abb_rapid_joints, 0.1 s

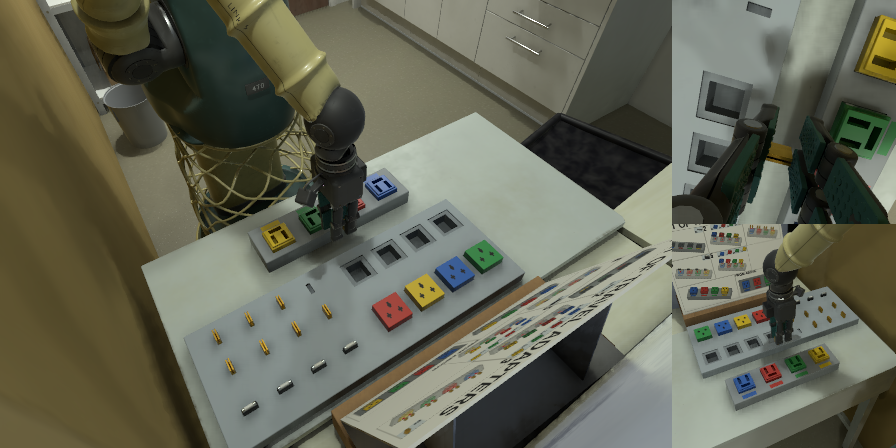R joints 151 1 21 115 -19 -39 125, 638 -60 102, 0 -1 -100, -100 4 0, 21. Torso joints 443. Camera 1062 -315 705, -55 32 -77, 55 84 -4
MoveAbsJ [150.7,1.2,20.7,115.4,-18.6,-39.0,124.5], vmax, fine, tool0;
g_MoveTo 21.1;
Set_torso [442.8];

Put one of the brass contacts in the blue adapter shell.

MoveAbsJ [151.4,-2.0,24.6,116.0,-16.2,-38.4,127.7], vmax, fine, tool0;
g_MoveTo 0.0;
